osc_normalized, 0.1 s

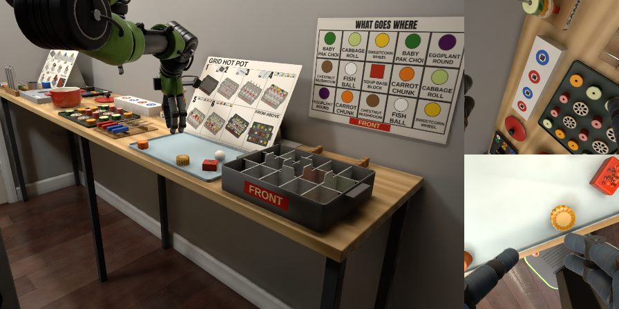R 420 -120 111, 0 -1 -100, -54 -84 1, 44, tips 0 -31 146, 12 30 147, -12 29 147. L 705 293 252, 53 10 -84, -84 -5 -54, 126, tips 0 75 145, 12 -74 147, -12 -74 147. Base. Camera -323 -709 369, 83 44 -35, 48 -88 1

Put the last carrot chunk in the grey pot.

[0.032, 0.136, -0.034, -0.001, 0.000, 0.082, 0.30, 0.000, 0.000, 0.000, 0.000, 0.000, 0.000, 0.000, 0.000, 0.000, 0.000, 0.000, 0.000, 0.000, 0.000, 0.000, -1.00, 0.000, 0.000, 0.000, 0.000, 0.000, 0.000, 0.000, 0.000, 0.000, 0.000, 0.000, 0.000]
